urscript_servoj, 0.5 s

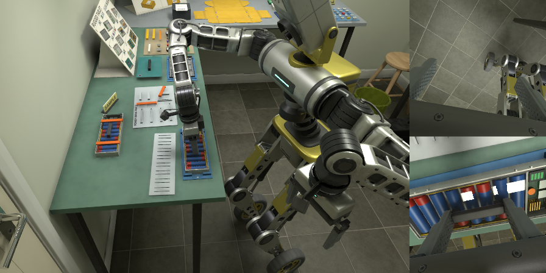R joints 97 33 -109 111 -82 73 -88, 364 -94 865, -13 4 -99, -30 -96 0, 69. L joints 110 89 -81 118 -75 116 -144, 301 400 1060, 0 0 -100, 6 -100 0, 110. Torso joints 375. Base. Camera 658 625 1623, -31 -66 -68, -92 40 2
servoj([1.6868, 0.5745, -1.8996, 1.9345, -1.4314, 1.2789, -1.5378]) # right
rq_move(95) # right
servoj([1.9205, 1.5541, -1.4097, 2.0533, -1.3130, 2.0194, -2.5209]) # left
rq_move(0) # left
set_torso([0.375])
set_base([0.000, 0.000, 0.0000])

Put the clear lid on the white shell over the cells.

servoj([1.6856, 0.5742, -1.8994, 1.9333, -1.4319, 1.2789, -1.5385]) # right
rq_move(60) # right
servoj([1.9194, 1.5553, -1.4104, 2.0539, -1.3137, 2.0182, -2.5217]) # left
set_base([0.000, 0.000, -0.0003])
